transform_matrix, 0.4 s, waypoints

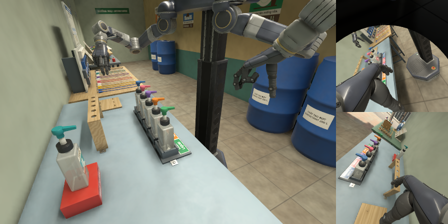R 489 -249 1038, 0 0 -100, 49 87 0, 93, tips 15 -8 124, 24 101 126, 6 101 125, -10 40 66, -21 39 59. L 242 449 1036, -1 0 -100, 0 100 0, 94, tips 15 8 124, 24 -101 125, 6 -101 125, -10 -40 66, -21 -39 60. Base. Camera 759 663 1222, -53 -71 -46, -79 62 -5
right matrix: -0.870 0.493 0.002 0.489 0.493 0.870 -0.001 -0.249 -0.003 0.000 -1.000 1.038; gripper: 0.093; thumb: 0.015 -0.008 0.124; index: 0.024 0.101 0.126; middle: 0.006 0.101 0.125; ring: -0.010 0.040 0.066; little: -0.021 0.039 0.059
left matrix: -1.000 0.000 -0.006 0.242 0.000 1.000 0.002 0.449 0.006 0.002 -1.000 1.036; gripper: 0.094; thumb: 0.015 0.008 0.124; index: 0.024 -0.101 0.125; middle: 0.006 -0.101 0.125; ring: -0.010 -0.040 0.066; little: -0.021 -0.039 0.060
base: 0.000 0.000 0.000

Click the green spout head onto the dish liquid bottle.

done
